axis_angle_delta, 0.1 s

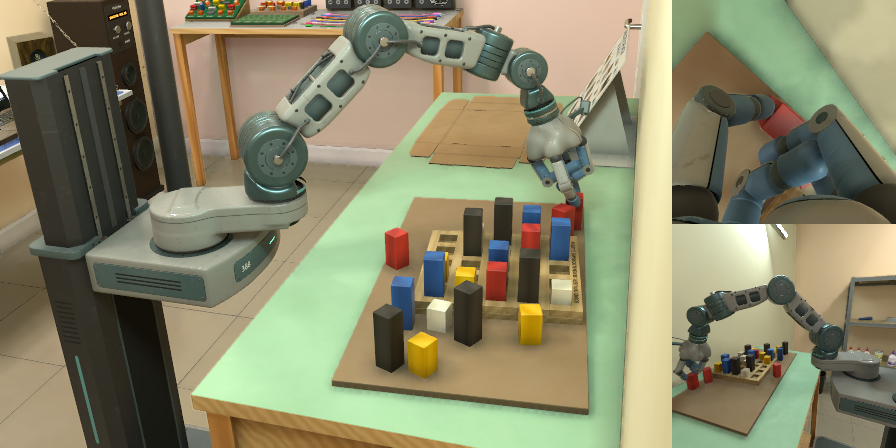R 715 315 933, 38 3 -93, 8 -100 0, 30, tips 0 -25 158, -16 0 128, 0 24 158, 22 0 96. Base. Camera 803 -1115 1536, -34 84 -42, 94 35 -7

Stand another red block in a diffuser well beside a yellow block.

position: 0.0 0.0 0.0; gripper: 2.6; thumb: 0.0 0.2 -0.1; index: -0.3 0.0 -0.3; middle: 0.0 -0.3 -0.1; ring: 0.1 0.0 0.2
base: 0.0 0.0 0.0
